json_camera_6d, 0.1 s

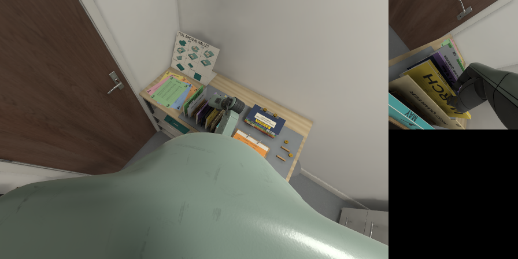R 153 -150 920, 26 7 96, -80 -54 25, 0, tips 20 45 148, 22 67 149, 8 52 84, -14 49 74. Base. Camera 1737, 0 -43 -90
{"arm": {"position": [0.153, -0.150, 0.920], "rotation": [-0.537, 0.840, 0.080, -0.804, -0.538, 0.254], "gripper": 0.000, "thumb": [0.020, 0.045, 0.148], "index": [0.022, 0.067, 0.149], "middle": [0.008, 0.052, 0.084], "ring": [-0.014, 0.049, 0.074]}, "base": [0.000, 0.000, 0.000]}

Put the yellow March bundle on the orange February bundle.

{"arm": {"position": [0.154, -0.172, 0.874], "rotation": [-0.537, 0.840, 0.079, -0.804, -0.538, 0.255], "gripper": 0.000, "thumb": [0.024, 0.076, 0.134], "index": [0.028, 0.037, 0.134], "middle": [0.008, 0.052, 0.080], "ring": [-0.014, 0.050, 0.071]}, "base": [0.000, 0.000, 0.000]}
